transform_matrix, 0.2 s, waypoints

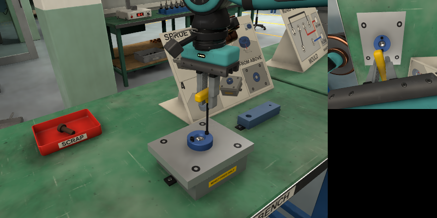R 682 51 175, 0 0 -100, 99 -13 0, 15. Camera 457 479 422, 56 -68 -48, -79 -60 -7
matrix: 0.132 0.991 0.001 0.682 0.991 -0.132 -0.002 0.051 -0.002 0.001 -1.000 0.175; gripper: 0.015

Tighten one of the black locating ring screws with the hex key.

matrix: 0.131 0.991 0.002 0.682 0.991 -0.131 -0.001 0.052 -0.001 0.002 -1.000 0.170; gripper: 0.000
